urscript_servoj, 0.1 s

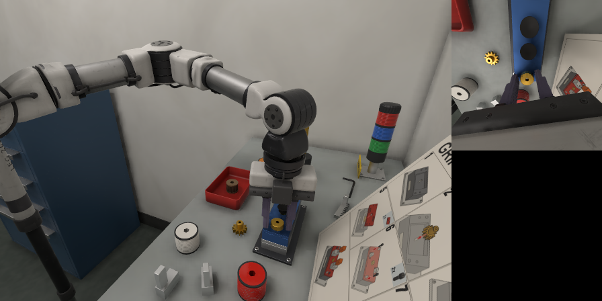R joints -36 97 98 99 84 82 -132, 749 -115 74, 0 1 -100, 94 -34 0, 32. Torso joints 627. Base. Camera 594 -459 409, 14 89 -44, 99 -17 -2
servoj([-0.6278, 1.6957, 1.7064, 1.7244, 1.4691, 1.4235, -2.3034])
rq_move(181)
set_torso([0.627])
set_base([0.000, 0.000, 0.0000])

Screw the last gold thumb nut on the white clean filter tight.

servoj([-0.6278, 1.6955, 1.7064, 1.7242, 1.4691, 1.4235, -2.3012])
rq_move(255)
